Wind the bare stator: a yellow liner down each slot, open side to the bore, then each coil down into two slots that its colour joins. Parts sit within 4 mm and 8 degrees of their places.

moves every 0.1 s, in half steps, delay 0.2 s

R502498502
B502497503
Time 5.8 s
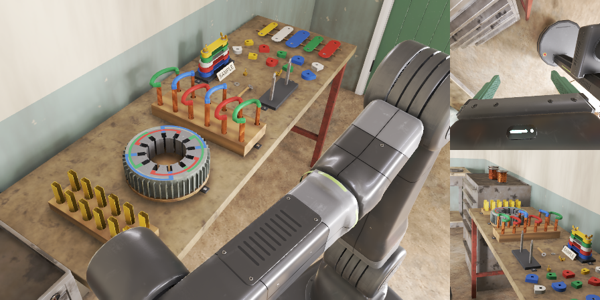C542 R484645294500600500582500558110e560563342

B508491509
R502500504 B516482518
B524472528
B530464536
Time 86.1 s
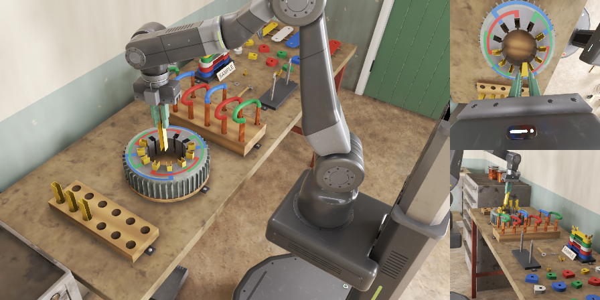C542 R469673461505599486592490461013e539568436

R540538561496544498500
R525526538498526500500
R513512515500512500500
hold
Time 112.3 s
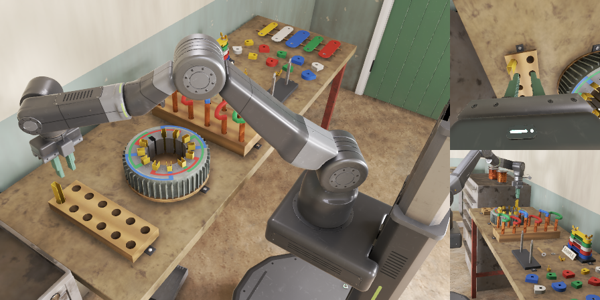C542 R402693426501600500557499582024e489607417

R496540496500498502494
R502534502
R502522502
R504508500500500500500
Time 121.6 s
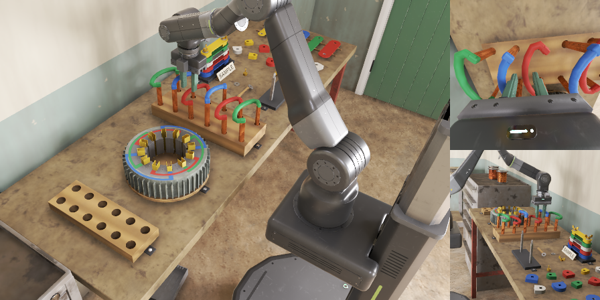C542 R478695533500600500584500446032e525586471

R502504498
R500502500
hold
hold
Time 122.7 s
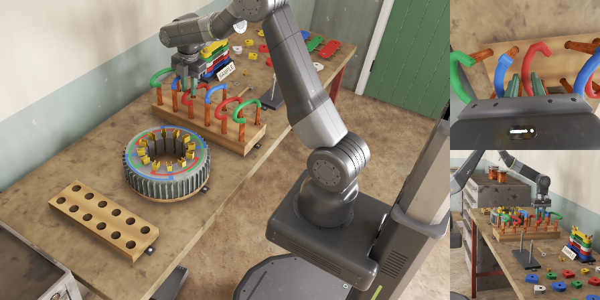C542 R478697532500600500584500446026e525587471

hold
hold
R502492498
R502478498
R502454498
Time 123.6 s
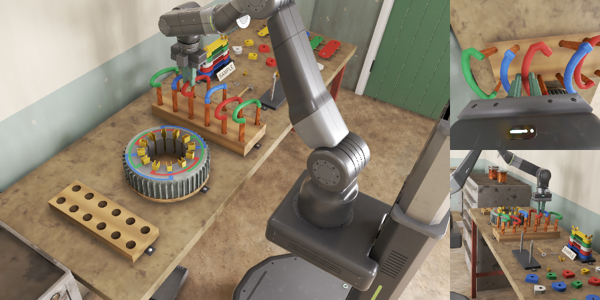C542 R478683532500600500584500446015e529582467

R468444434500520500500
R460470413500526502500
R453486399500530502500
R451494390500532502500
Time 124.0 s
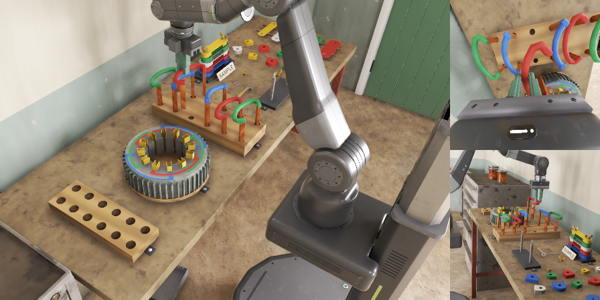C542 R472671519499600500576501435015e532577457

R450498388502534502500
R453498395502532502500
R458496405500530500500
R469500426498524500500
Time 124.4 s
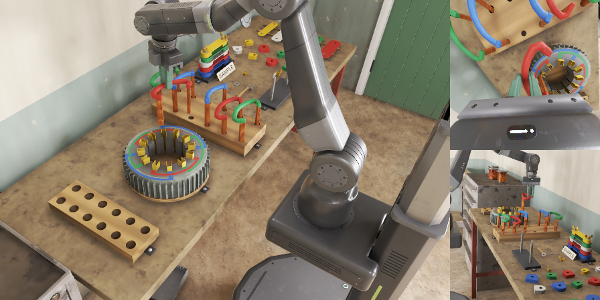C542 R461671496498600502558503418015e531574446

R479504452500516502500
R490504475500508502500
R499500490
hold
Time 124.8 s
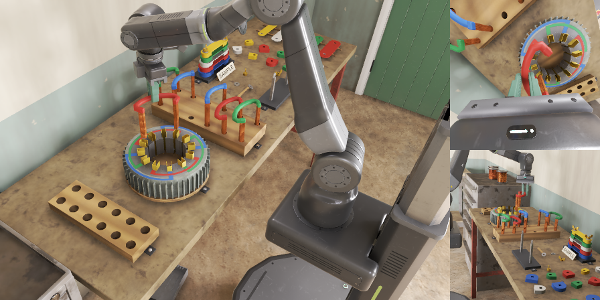C542 R455671484498600502546503411015e530574441

hold
R502502500498500498500
R502506500
R502508500
R504506500
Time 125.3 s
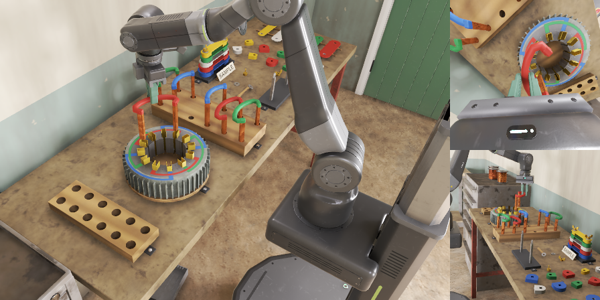C542 R455672484499600501546502411015e529574442

R502506500
R502506500
hold
R502498498
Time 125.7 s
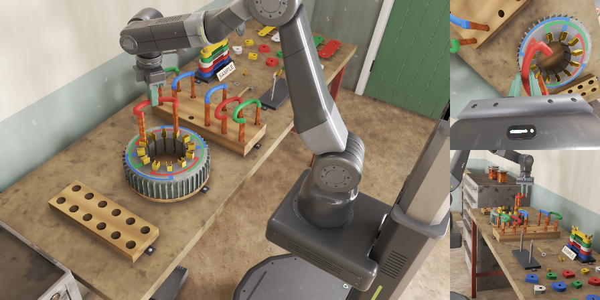C542 R455674484499600501546502411015e528575442

hold
hold
R502512500
R502530500
R502554500
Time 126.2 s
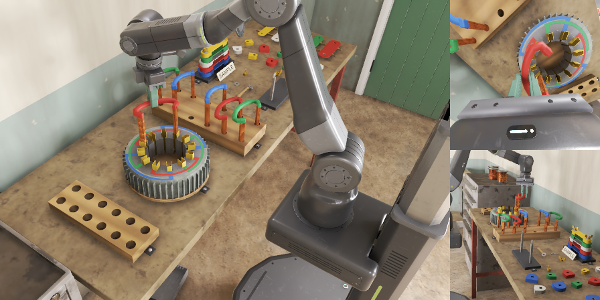C542 R455676484499600501546502411015e527575442

R504568498
R502568498
R502556498
R502536500
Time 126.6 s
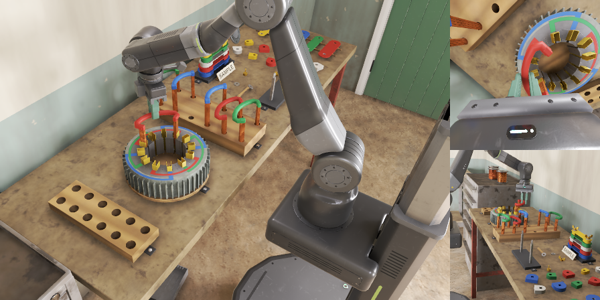C542 R455689484499600501546502411015e522578444

R504520500500500500512
R502506500
hold
R502498498
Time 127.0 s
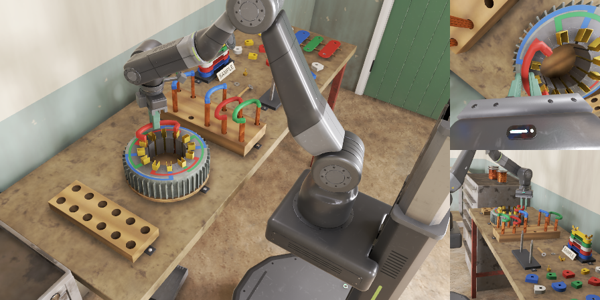C542 R455695484499600502546502411019e519580445

hold
hold
hold
R502484500
R504466502
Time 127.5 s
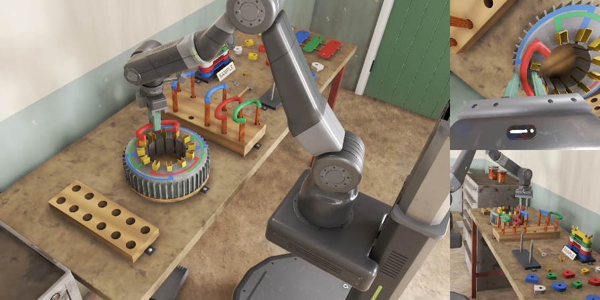C542 R455695484499600501546502411027e519580445

R512442505500498500500
R521428511500494500500
R546438527500486500500
R571460543500480500500
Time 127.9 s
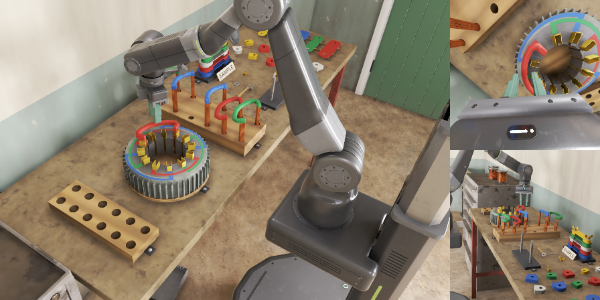C542 R457684485499600502548502412027e525576444

R592482554498474498500
R604494561498470498500
R610500566500468498500
R610498564500468498500
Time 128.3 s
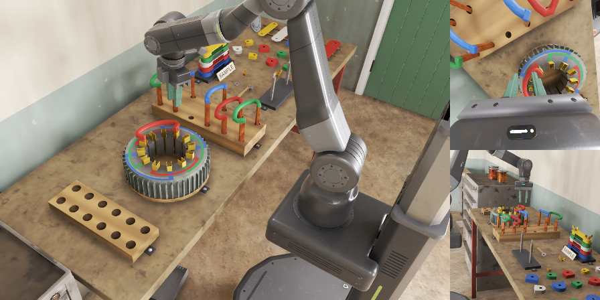C542 R475679496499600500564501423027e537571446

R606498561500468498500
R598500559500470500500
R581506546500476498500
R556514532500484498500
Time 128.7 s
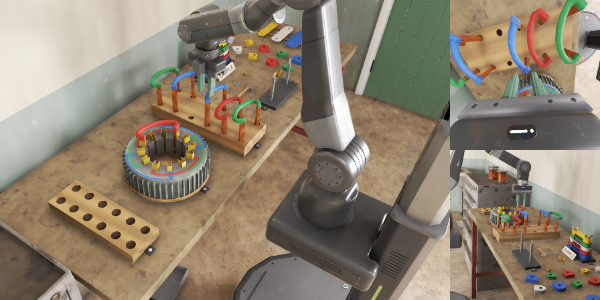C542 R498679510499600500580501440027e546569450

R529534516500492498500
R512552507
R504560500
R500560498
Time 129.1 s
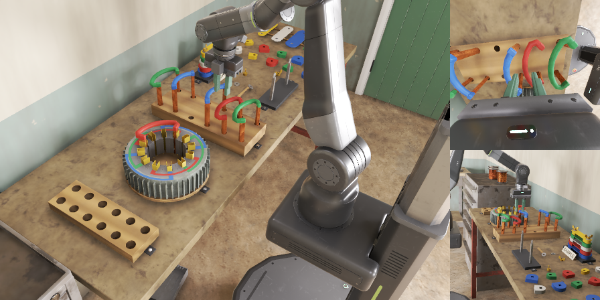C542 R506686515500600500584500446027e546570455

R500544498
R500524498500498500494
R502510498
R500504498
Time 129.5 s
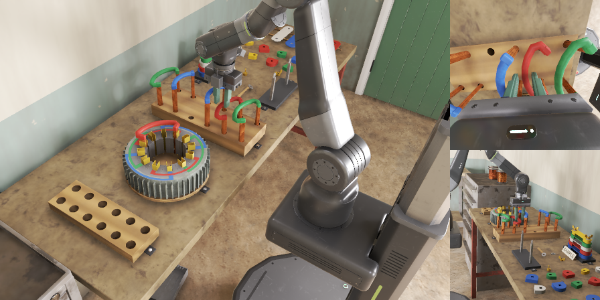C542 R506696515500600499584499446027e542573459

R500502498
hold
R502498498
hold
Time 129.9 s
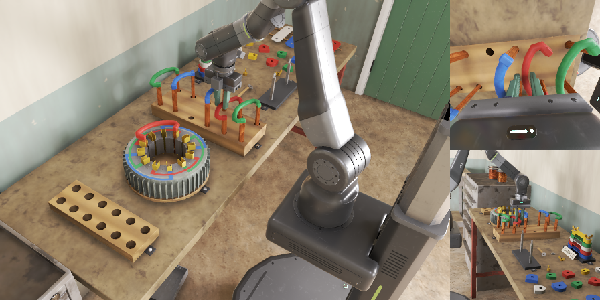C542 R506697515500600499585499447021e541573460

hold
hold
R500498498502500500479
hold
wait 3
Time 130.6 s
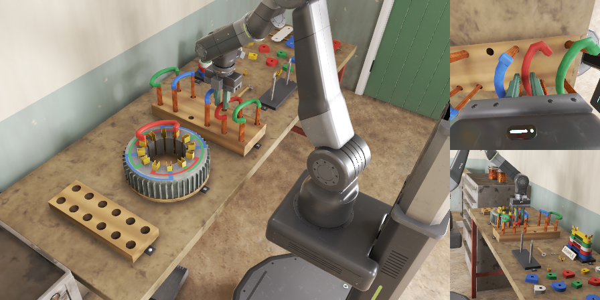C542 R506697515500600500585500447016e541573459

hold
R502492500
R502480500
R502456498
R502430498
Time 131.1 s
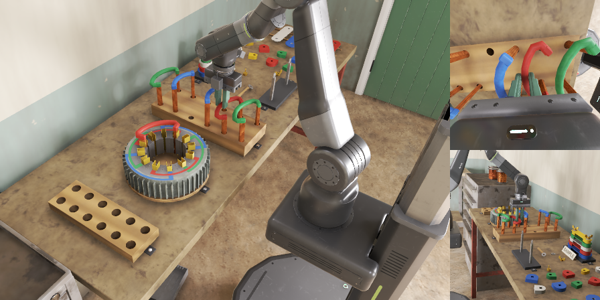C542 R506695515500600500585500447015e542573458

R500408498
R500398498
R498398494500496500500
R497402486500488500500
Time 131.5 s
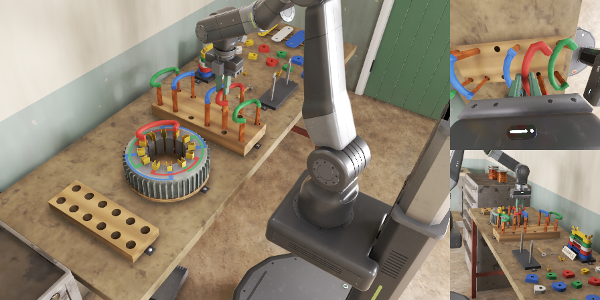C542 R506678515500600500585500447015e550568451

R490416469498470500500
R480438446498446500500
R471464424500426500500
R466484409500410502500
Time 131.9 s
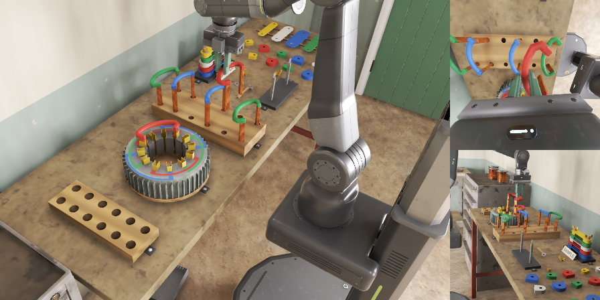C542 R503660508500600500595500468015e557564443

R463496403500402502500
R463498401498400500500
R463498401498400500500
R463498401498400500500
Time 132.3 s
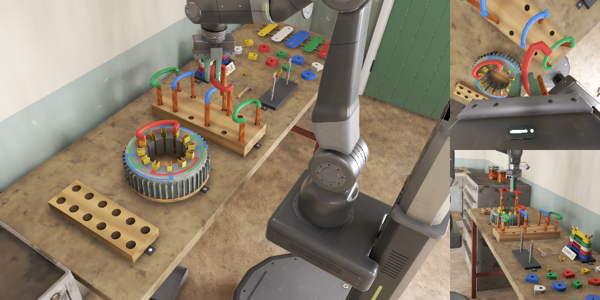C542 R495658488499600500593501537015e561563434

R463498401498400500500
R465498401498400500500
R465500403498400500500
R463502403498400500500
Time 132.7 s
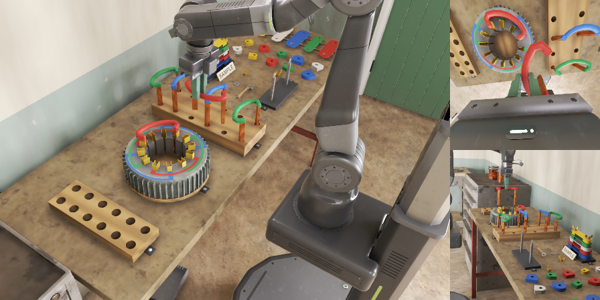C542 R487658467500600499542501591015e563562429

R464510407498404500500
R468524418498416500500
R476538438500434500500
R485548461500458500500
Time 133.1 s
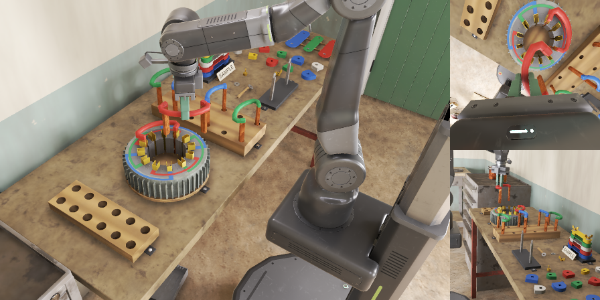C542 R480661447501600498473502596015e559562426

R493546479500478500500
R498532494
R500516500500498502500
hold
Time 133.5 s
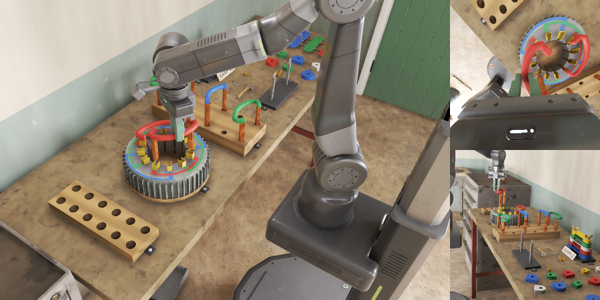C542 R477670441502600498454503589015e553564425

hold
hold
R502502502500500502500
R502508502
R502508502500500502500
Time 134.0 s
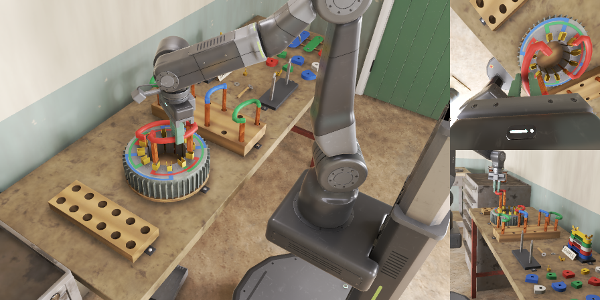C542 R477672441501600498453502588015e553564425

R502506500
R502506500
R502506500
hold
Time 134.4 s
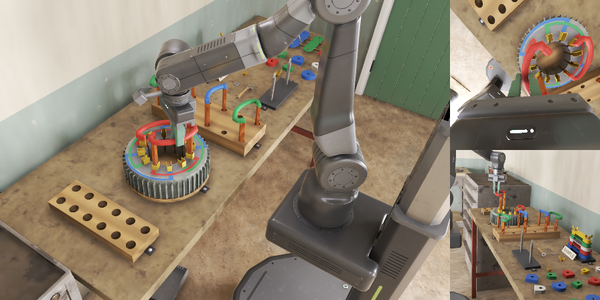C542 R477674441500600498453502588015e552564425

R502500500
hold
hold
R502512500
R502532502
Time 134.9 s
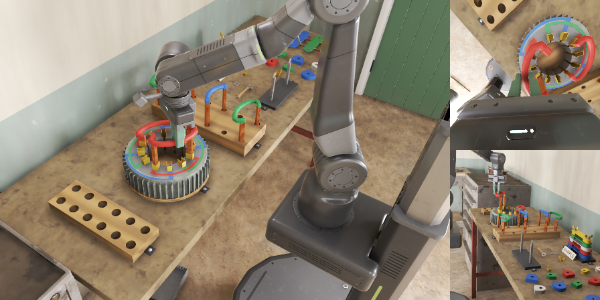C542 R477674441500600498453502588015e552564425

R502554502
R500566500
R502566500
R502556500
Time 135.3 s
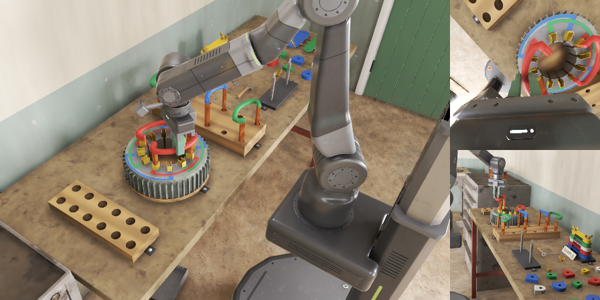C542 R477685442500600498453502588015e545566426

R502538500
R502520500500500500512
R502508500
R502500500
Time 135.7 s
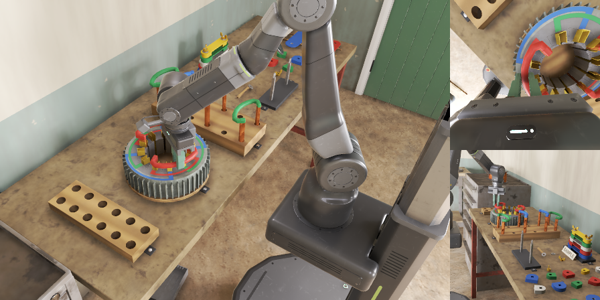C542 R477695442501600497453503588015e538569426

hold
hold
hold
R502486500
R502472502
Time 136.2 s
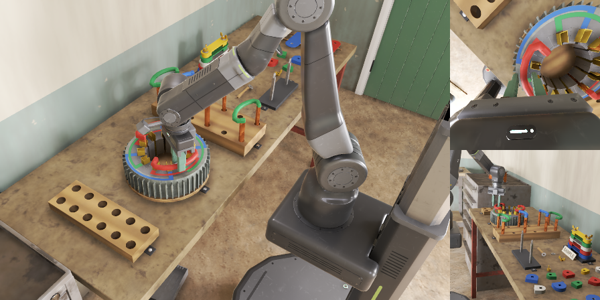C542 R477695442501600498453502588027e538569426

R504458504
R509454511500498502500
R520466529500492502500
R535484550500488500500
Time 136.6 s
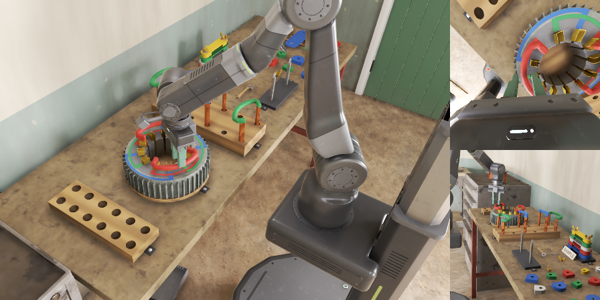C542 R477689442500600498453502588027e544566426

R549496574500484498500
R562498590502480500500
R567500599502478500500
R569500601502476500500
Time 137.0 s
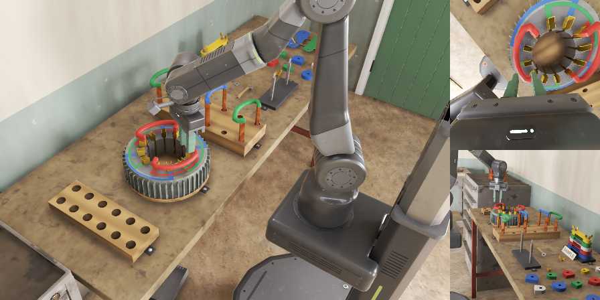C542 R486685455500600497444502583027e550565430

R567500601502476500500
R569500601502476500500
R569500601504476500500
R567500601504476498500
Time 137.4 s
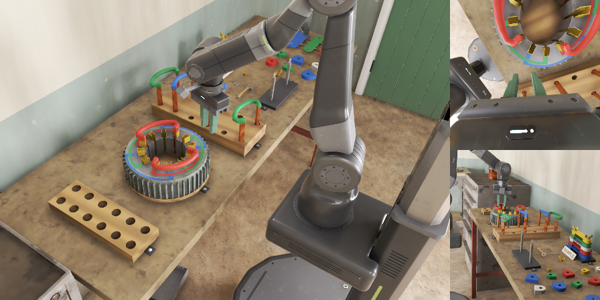C542 R500685476500600498431501572027e554564436

R564500597502478498500
R558500588502480500500
R547502569502484500500
R533506546502490498500
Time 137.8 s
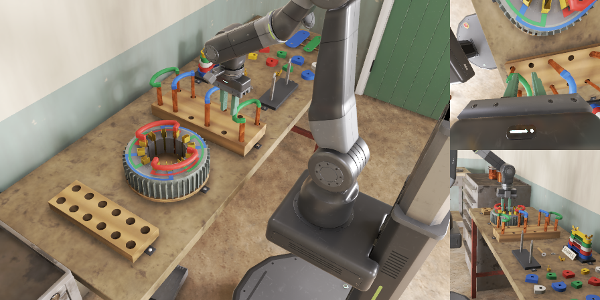C542 R514685497500600499420501559027e556565444

R514520523502494498500
R506530506
R502528500
R500518500502500500494
